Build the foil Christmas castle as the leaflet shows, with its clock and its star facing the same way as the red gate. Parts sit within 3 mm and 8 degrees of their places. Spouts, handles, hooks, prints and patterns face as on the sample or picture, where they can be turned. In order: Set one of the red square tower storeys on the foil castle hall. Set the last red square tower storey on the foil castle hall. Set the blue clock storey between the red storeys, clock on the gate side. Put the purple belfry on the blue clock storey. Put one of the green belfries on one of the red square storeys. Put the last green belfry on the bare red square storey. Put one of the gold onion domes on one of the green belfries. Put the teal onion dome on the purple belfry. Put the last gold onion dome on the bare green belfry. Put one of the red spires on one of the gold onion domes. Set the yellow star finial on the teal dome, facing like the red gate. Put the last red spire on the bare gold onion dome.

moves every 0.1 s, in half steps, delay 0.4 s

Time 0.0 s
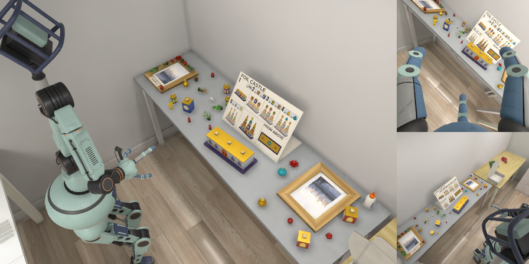C549 R413787463545546577585504448142t500418647i571541647m429541647e357690460

hold
B501499500
B502496501
B505493503
B508489505
B510486506
B512482507
B514479509
B516476510
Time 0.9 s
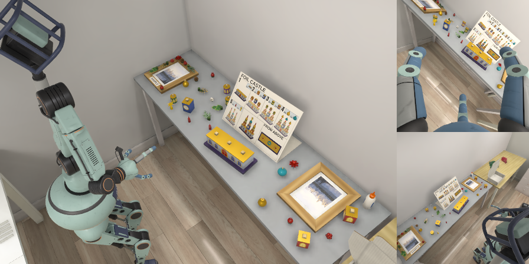C549 R415787462545546577585504448142t500418647i571541647m429541647e360690458

B518474511
B520472512
B522469513
B523467514
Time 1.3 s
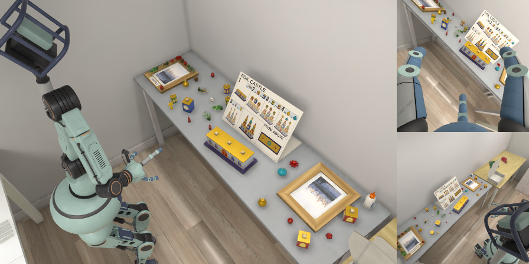C549 R423787458543546578587504450142t500418647i571541647m429541647e369690452

B524465514
B525464515
B526464515
B526463516
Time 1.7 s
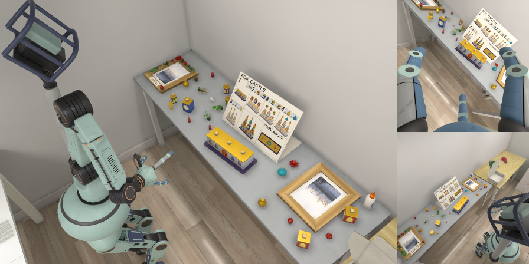C549 R436787453540546580588504453142t500418647i571541647m429541647e383690444

B527461516
B527461516
B527462516
B526463516
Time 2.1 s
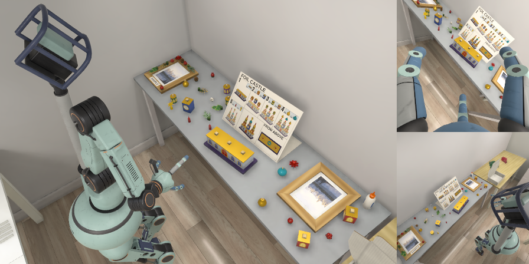C549 R453787446536546581590504458142t500418647i571541647m429541647e400690435

B526463516
B525465515
B523466514
B522469513
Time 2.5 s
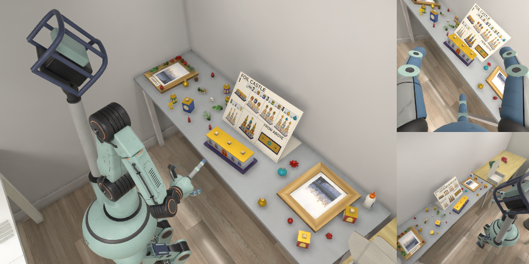C549 R471788439532546583592504462142t500418647i571541647m429541647e419690426

B521470512
B519473511
B517475510
B514479509
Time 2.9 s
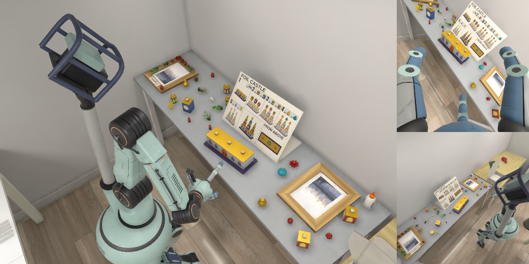C549 R487788435528546584594504466142t500418647i571541647m429541647e435690419

B512482508
B510485506
B508488505
B506492503
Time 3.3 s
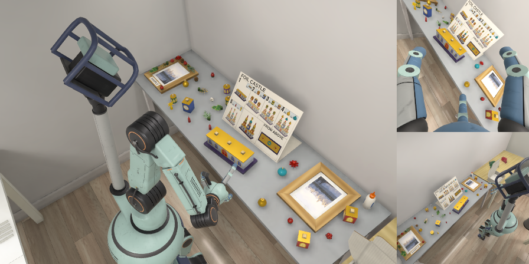C549 R500788431525546585595504469142t500418647i571541647m429541647e448690414

B504495502
hold
hold
hold
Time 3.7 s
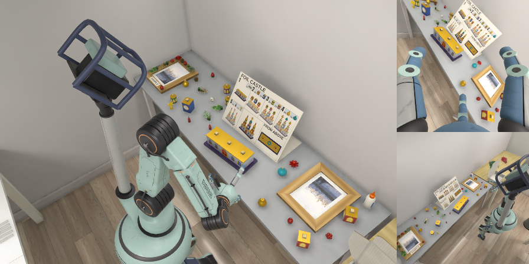C549 R507788430524546586596504471142t500418647i571541647m429541647e454690412

R501502498t500509500i492495500m508495500
R507506497500500503500t500512500i490494500m510494500
R516512491497498505500t500511500i491495500m509495500
R524516487491498506500t500508499i491495499m509495499
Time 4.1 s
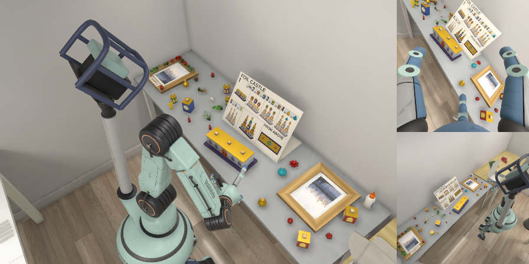C549 R507788430524546586596504471142t500418647i571541647m429541647e455690412

R531516483479498505500t500506500i492496500m508496500
R535516481468498504500t500505500i497498500m503498500
R533512484463500504500t500500501i499499500m501499500
R530510485462502505500t500505501i486492500m514492500
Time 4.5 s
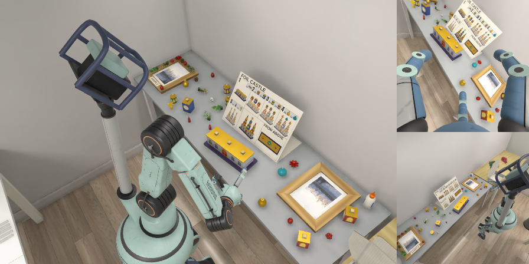C549 R510789428522548585596506472122t500431647i560535647m440535647e458690410

R530510485461506504500t500501500i498499500m502499500
R531512483462510503500t500505500i494497500m506497500
R531512483466512500500t500501499i505503499m495503499
R534512482464514499500t500500499
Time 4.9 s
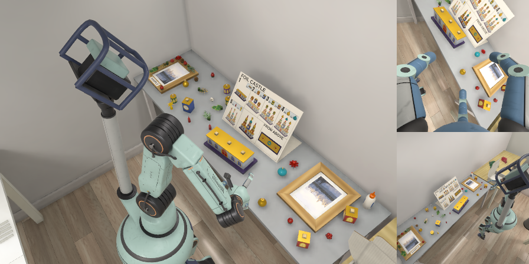C549 R517793424519567572596503472110t500435647i554531647m446531647e454689414

R535514481465518498500
R537516482467520494500
R538520480469522493500m499501500
R538524480471524492500
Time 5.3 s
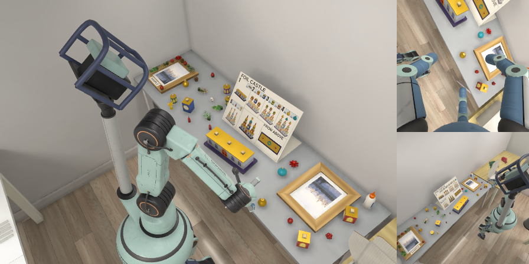C549 R524796420522584550594496465101t500440647i550529647m450529647e448689418

R539530479474526489500
R538536477476526486500
R536544479480528484500
R536550479482528480500
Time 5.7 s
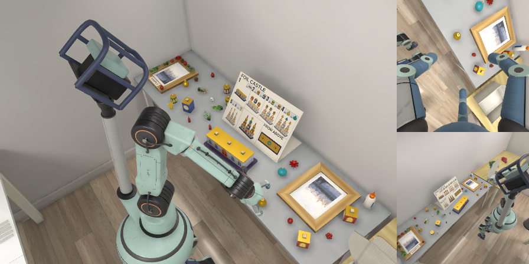C549 R533800415532592524587482453105t500439646i552530646m448530646e448688419

R535558481484528477500
R533564481487528476500
R529572479493526475500
R527576482498524472500
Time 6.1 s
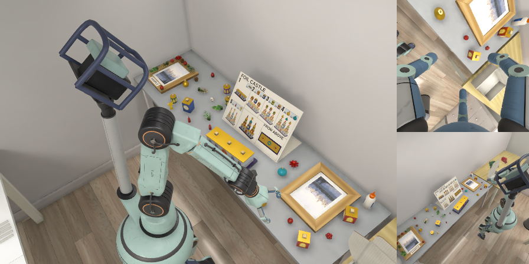C549 R542808410544590502573465441106t500439646i552530646m447531646e456690419

R525578486506522470500
R521572483512520469500
R519566484518516471500
R519562487523514474500
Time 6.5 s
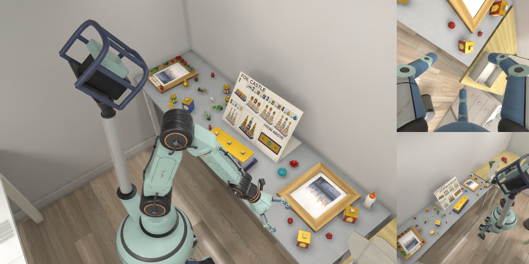C549 R550822406559580485552449432106t500439646i552530646m447531646e474697420

R522560486526512477500
R526560487526512477500
R528550488519508484500
R527538492508504491500
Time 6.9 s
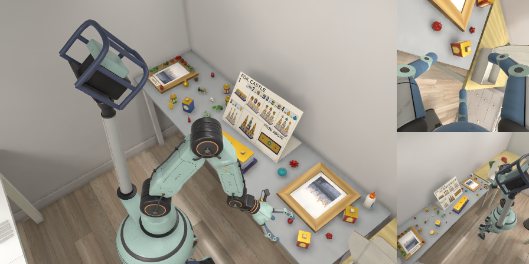C549 R555836403573567484530448420106t500439646i552530646m447531646e495711418

R518522495503502495500
R509512497
R506504499
hold
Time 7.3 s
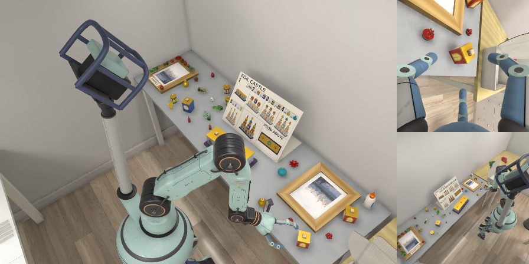C549 R562847400580559489518459411106t500439646i552530646m447531646e508725414

hold
hold
R506502499t500513500i489493500m511493500
R514506498
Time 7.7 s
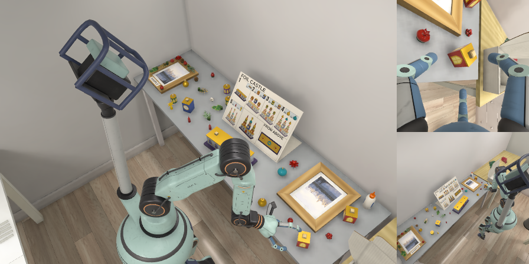C549 R564850400581557489517459410106t500439646i552530646m447531646e510727414

R524510497t500510500i489494500m511494500
R537514496t500504500i495498500m505497500
R544520496t500503500i497499500m503498500
R545524495t500499500
R542524495t500505499i492495499m508495499
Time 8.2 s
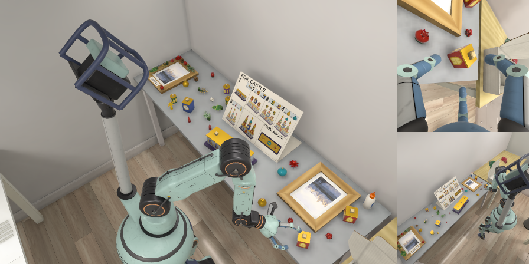C549 R566850400581557489517459410084t500450646i543525646m456525646e511728414

R535524495t500501500i499499500m501500500
R527518497t500507499i493496499m507496499
R517510497t500500501i503502501m497502501
hold
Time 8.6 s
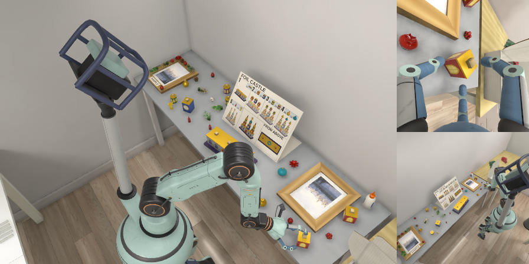C549 R575855399581557489517459410076t500452646i539523646m461523646e514734413

hold
R500500500t500499500i502501500m498501500
hold
Rt500505500i496497500m504497500
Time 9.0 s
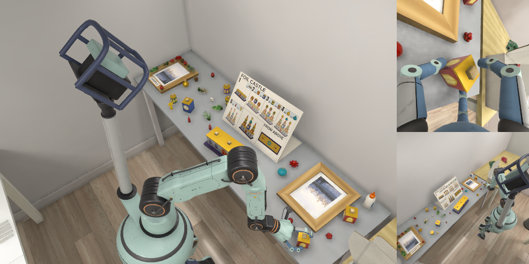C549 R580858398581557489517459410069t500456646i536521646m464521646e516737413

hold
Rt500505500i496497500m505497500
Rt500506500i495498500m505498500
Rt500506500i495498500m505498500
Rt500506500i495498500m505497500
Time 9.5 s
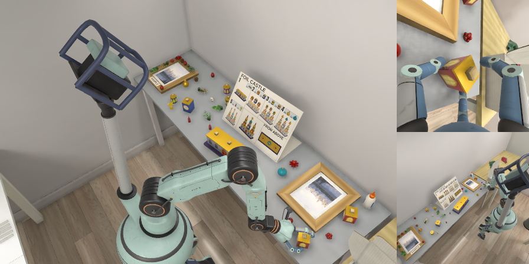C549 R581858398581557489517459410069t500457647i537521647m463521647e516737413

Rt500506500i495497500m505497500
Rt500501500i496497500m500499500
Rt500500499i496497500
Rt500503499i499499500m503498499
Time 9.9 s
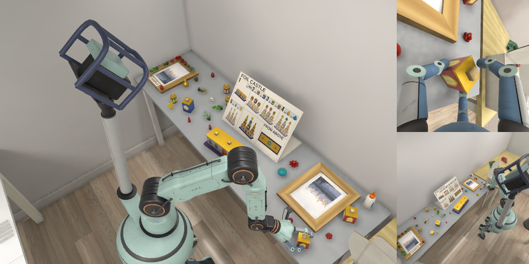C549 R580858398581557489517459410057t500464647i532519647m468519647e516737413

Rt500511497i491495497m512493496
Rt500518495i483491493m520488493
Rt500521493i478487490m524485490
Rt500519493
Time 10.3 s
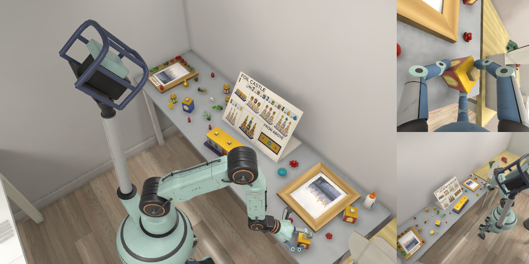C549 R580858398581557489517459410054t500464647i528516647m468519647e516737413

Rm523483489
Ri480488491
hold
hold
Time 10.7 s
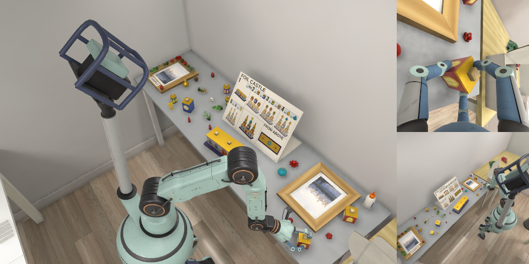C549 R580858398581557489517459410048t500468646i526515646m471519647e516737413

R500496500
R498490499
R497476500
R497462505i480489491m522482490
R486450524500496500500
R472442544500490500500
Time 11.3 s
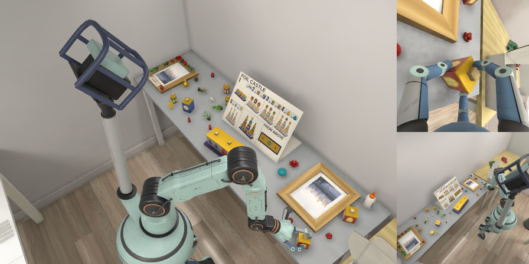C549 R580858398581557489517459410048t500468646i526515646m471519647e515736413

R463442560500480500500
R458448568500470500500
R459454566500464500500
R462460561500462500500
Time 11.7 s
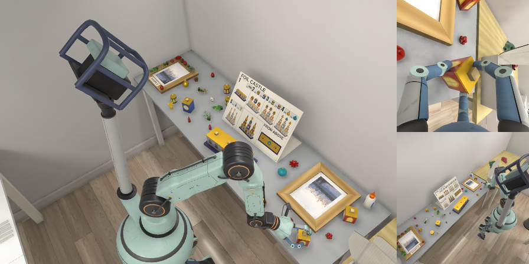C549 R578849402581557491519459411048t500468646i525515646m470519647e509726415

R463464560500460500500
R465466561501460498500
R465470561501460498500
R463474560500460500500
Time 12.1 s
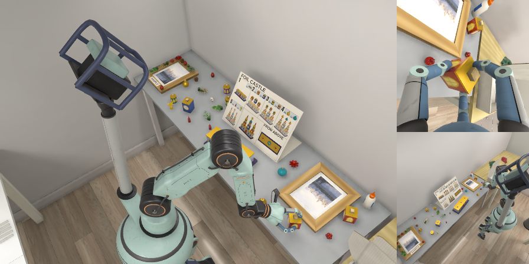C549 R569838416581557509538459417048t500468646i525515646m470518647e500716417

R462476561502460501500i480490491m522483490
R463478564502462501500
R463480564500462500500
R462482566500460500500
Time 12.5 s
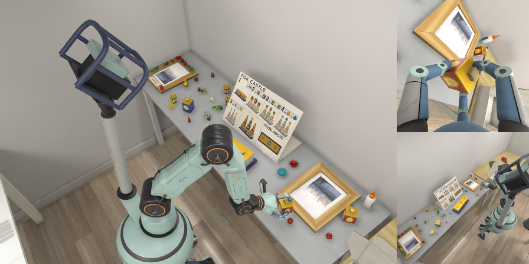C549 R561831430576557532560458432048t500468646i525515646m470518647e494710417

R463486567503460500500
R463490567503460500500
R462492569500460500500
R462492569500460500500
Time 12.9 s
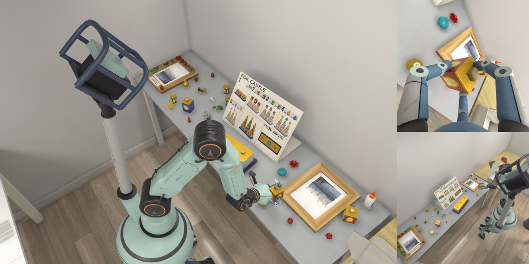C549 R552826445564557551577458451048t500468646i525516646m470518647e489706419

R462494569500460500500
R463498567502462501500
R463498567502462501500
R463500567502462501500
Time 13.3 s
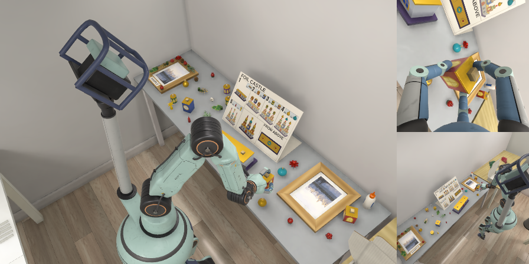C549 R543824460547557568587458475048t500468646i525516646m470518647e487705422

R462500569501460498500
R462500569500460500500
R462500569500462500500
R464500570502464501500
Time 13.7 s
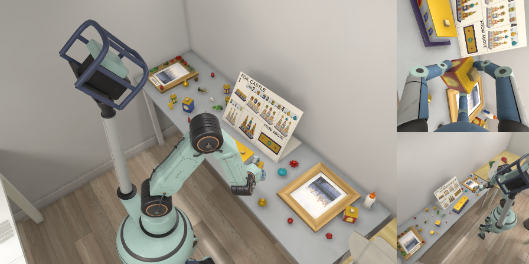C549 R534823475525557578591458501048t500468646i525516646m470518647e488706426

R464500570502462501500
R464500570500462500500m522482490
R464500570501462498500
R464500570503462500500
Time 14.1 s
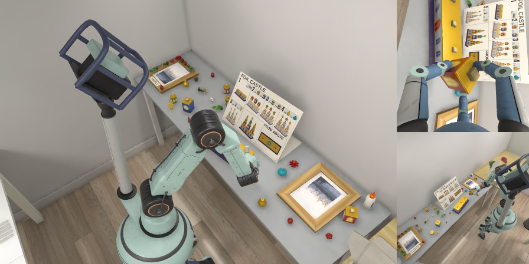C549 R524823490502557582587458527048t500468646i525516646m470518647e489709433

R464500570502462501500
R464500570500462500500
R463502571500462500500
R461502573502462501500
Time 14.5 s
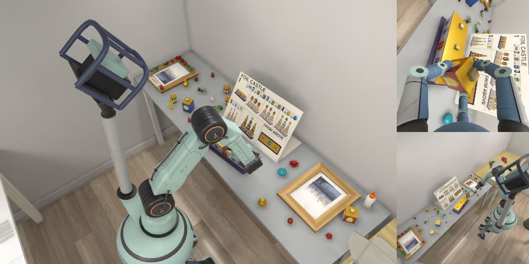C549 R515823506478556580575458551048t500468646i525516646m470518647e490713441

R461502573502464501500
R460504575502464501500
R456510581503470500500
R456518581501476498500
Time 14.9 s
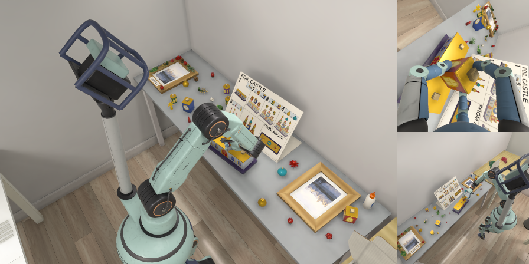C549 R506824521456556570557458570048t500468646i524516646m470518647e491719451

R464524563500486500500
R479526537500494500500t499518494i482489492m523483490
R493522514
R498514503
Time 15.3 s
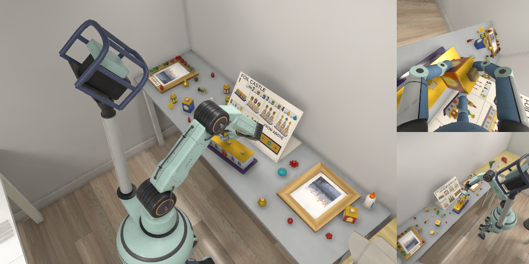C549 R496825538440556557538458582048t500468646i524516646m469518647e491728463

hold
hold
hold
R494508498502498501500
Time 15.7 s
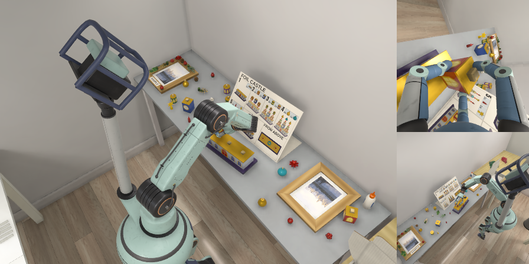C549 R492831544437556553534458584048t500468647i525515646m470518647e491732468

R488516496
R490514498503498500500
R496508499
R500506500
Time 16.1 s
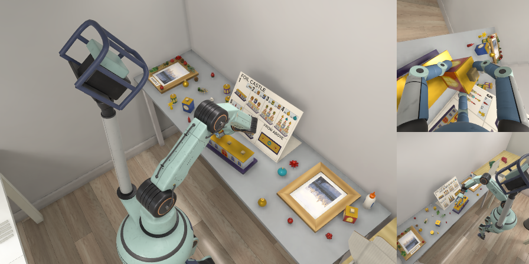C549 R491831544437556554534458584048t500468647i525515646m470518647e491733468

R500506500
R500508500t499518494i483489492
R500510500
R500512500
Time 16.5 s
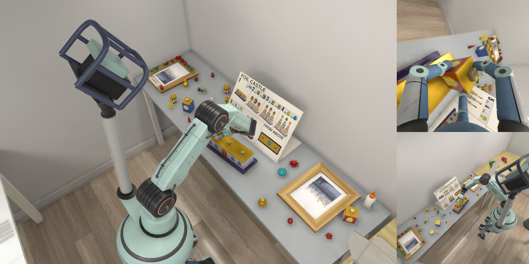C549 R490834544436555554533456584048t500468647i525515646m470518647e491734469

R500514500
hold
hold
hold
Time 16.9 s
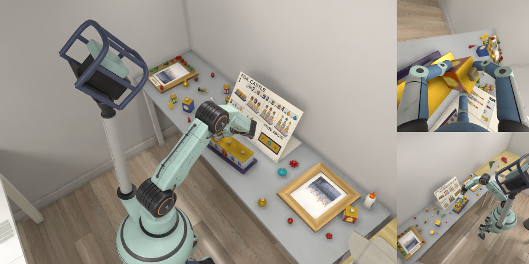C549 R490835544436555554533456584048t500468647i526515646m470518647e492735469

R500510500
R500514500t499518493i481491492m521481489
R499516502
R499516502
R500514500t499517494m520480490
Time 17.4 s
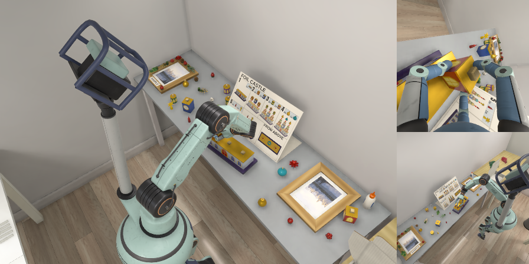C549 R490836544436555554533456584048t500468646i526515646m471519647e492736469

R499514502
hold
Rt500517494i479486490m522484490
R499512502t500513496i484489494m517487494
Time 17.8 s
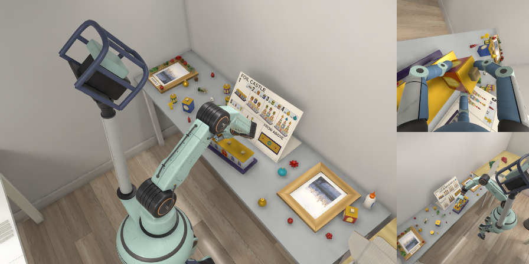C549 R490838544436554554533456583048t500469646i527517646m472520646e492737470

R499506502t500504499i494496499m506495499
R500500500500500500500t500499500i501501500m499500500
R500500500t500497500i503502500m497501500
R500500500501500498500t500495500i504503500m496502500
R501496498t500482500i516508500m485506499
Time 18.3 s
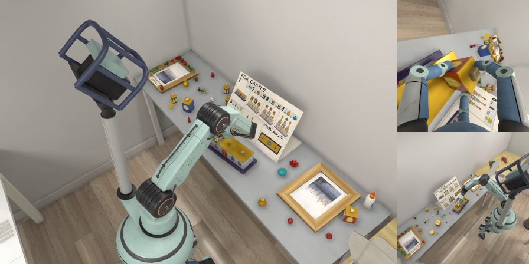C549 R490838544436554554533456584049t500469646i527517646m471521647e492737470

R505490496t500475500i520510500m480508499
R511476491t500482500m486505499
R523462482m493502500
R540462464500506500500
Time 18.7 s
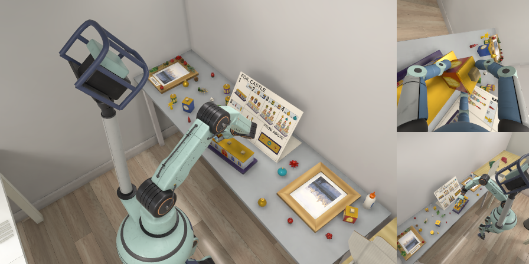C549 R490837544436554554533456583064t500461646i533521647m465524647e492736469

R557472450498514499500
R566484441498524499500
R567494439498532499500
R558502445498536499500
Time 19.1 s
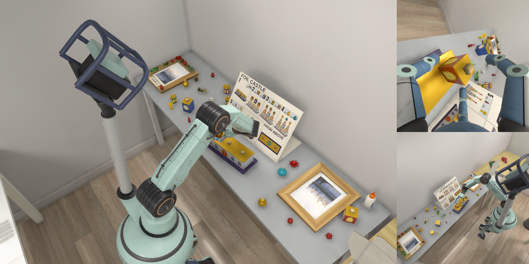C549 R495830539437554556535456583097t500443646i549528646m451529647e493731465

R551504451497538498500
R549506454496538499500
R549506454497538500500
R549508454498538499500
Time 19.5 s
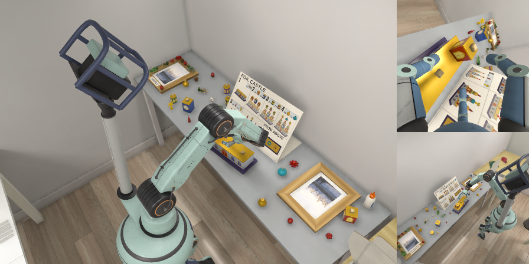C549 R510828527451556568552456573098t500443646i549529646m450529647e496725455

R549506454497538498500
R546506454496536499500
R546506454496538499500
R548506455497538500500
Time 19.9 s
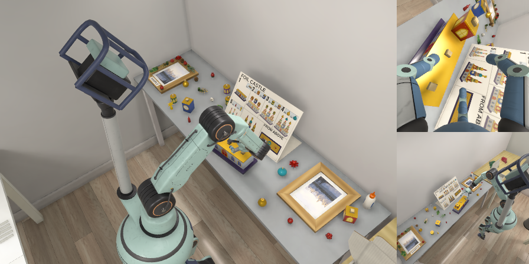C549 R521830518473557578571457556098t500443646i549529646m450529647e496721447

R548506455497538500500
R550504457496538499500
R551504455496538499500
R548504455497538500500
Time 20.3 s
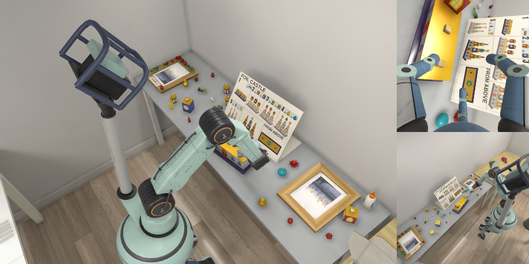C549 R533831508496559581584458535098t500443646i549529646m450529647e496718442

R548504455497538500500
R550506457497538500500
R550504457497538500500
R550504457497538500500
